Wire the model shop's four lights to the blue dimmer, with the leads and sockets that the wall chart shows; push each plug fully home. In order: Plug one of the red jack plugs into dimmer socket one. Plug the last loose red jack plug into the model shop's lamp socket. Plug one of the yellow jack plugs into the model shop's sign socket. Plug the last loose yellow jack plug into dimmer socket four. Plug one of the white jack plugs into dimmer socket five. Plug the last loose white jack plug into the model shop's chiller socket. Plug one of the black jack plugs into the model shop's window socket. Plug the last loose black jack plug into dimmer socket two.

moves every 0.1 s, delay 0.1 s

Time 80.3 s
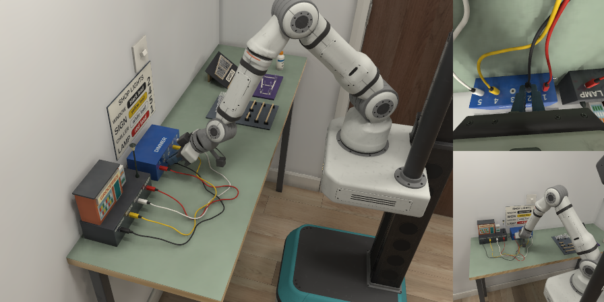C539 R457733519431569521472501404010e542611519

R490500503
R494500502500500501500
R498499500
R502499499
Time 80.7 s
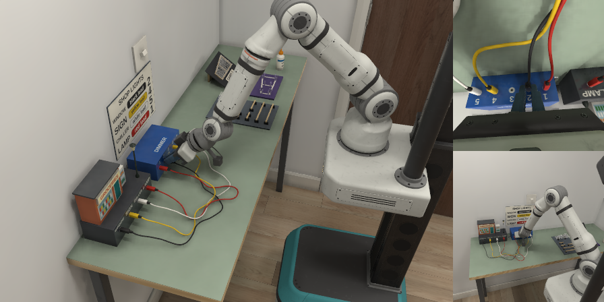C539 R455733520432570521472501404010e541612519

R503499499
hold
hold
R503499499500500500514
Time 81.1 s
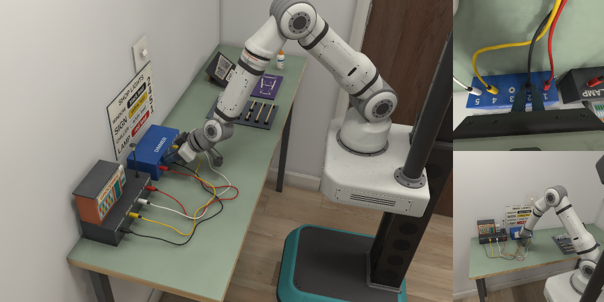C539 R455733520431569521472500404010e541612519

R503499499500500500512
hold
R502499499
hold
hold
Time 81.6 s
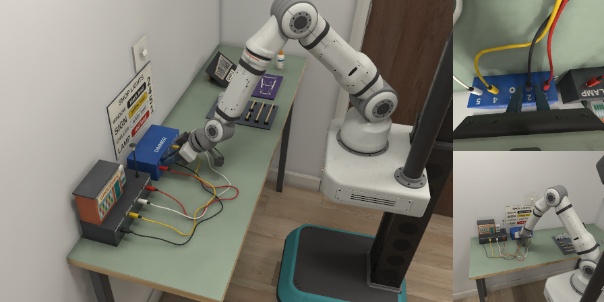C539 R456733520431569521472500404022e542611519

hold
hold
R506492498
R512482496500500500511
R519471494
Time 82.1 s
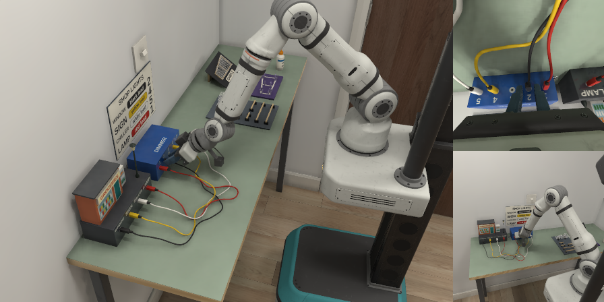C539 R457732519431569521472500404022e543610519

R524466494500500499525
R525463493
R525462492500500500522
R524463493
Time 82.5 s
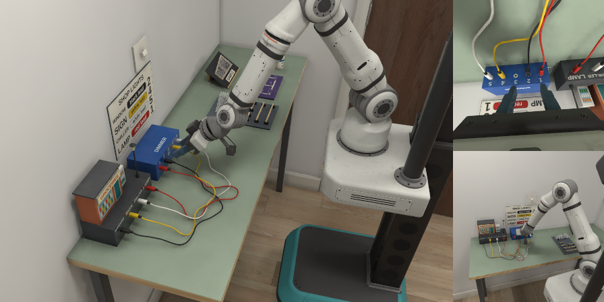C539 R466718517431569521472501404048e556600519

R523465493500500500513
R519472495
R513480496
R506489498
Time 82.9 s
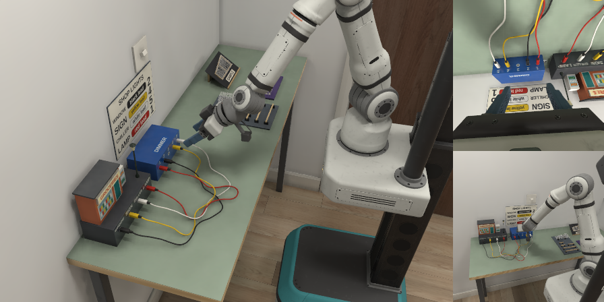C539 R476703514431569521472500404070e572591522

hold
hold
hold
hold
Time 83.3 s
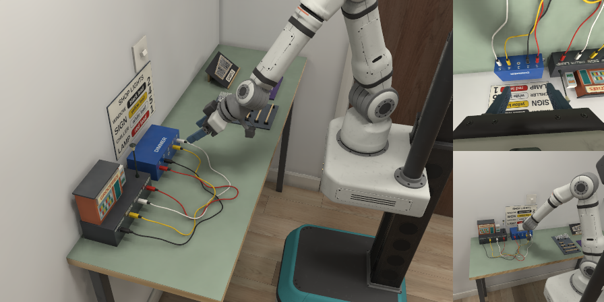C539 R477700513431569521472501404070e575589522

hold
hold
hold
hold
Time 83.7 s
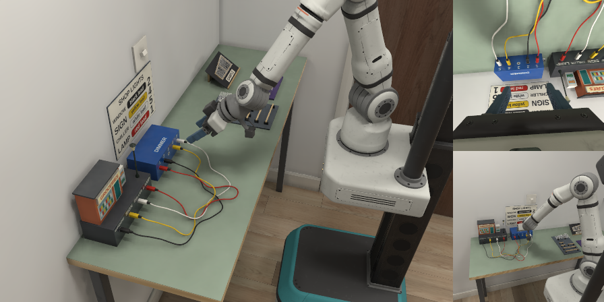C539 R477701513431569521472501404070e575589522

hold
hold
hold
hold
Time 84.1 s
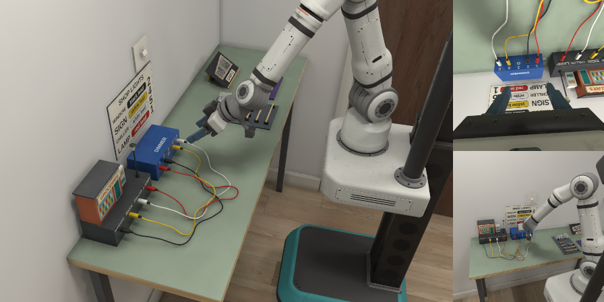C539 R477701513431569521472501404070e575589522

done
